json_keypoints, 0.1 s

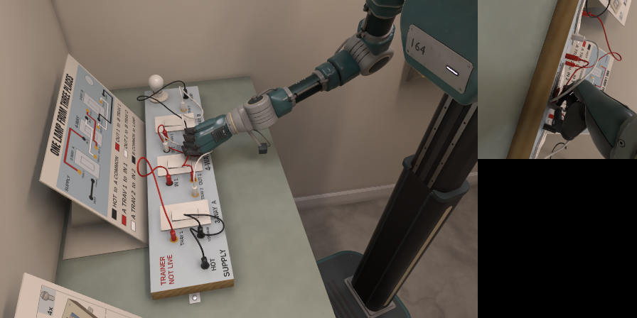R 434 -361 52, 52 -71 -47, 81 59 1, 0, tips 15 37 106, 18 57 110, 7 45 62, -10 44 55, -22 42 51. Base. Camera 609 394 787, -28 -63 -72, -92 39 1
{"arm": {"points": [371.2, -275.6, 107.5, 426.0, -367.0, 51.4, 442.2, -355.3, 51.7], "thumb": [15.4, 37.2, 105.6], "index": [18.1, 56.8, 110.2], "middle": [6.7, 45.2, 62.1], "ring": [-10.0, 43.5, 55.5], "little": [-21.7, 41.7, 50.8]}, "base": [0.0, 0.0, 0.000]}

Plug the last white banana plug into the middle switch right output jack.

{"arm": {"points": [366.9, -275.6, 98.4, 420.6, -367.1, 41.5, 436.9, -355.5, 41.6], "thumb": [20.4, 56.2, 92.9], "index": [23.4, 34.2, 92.6], "middle": [6.7, 45.9, 62.6], "ring": [-10.1, 43.7, 55.1], "little": [-21.3, 41.7, 51.1]}, "base": [0.1, 0.0, 0.000]}
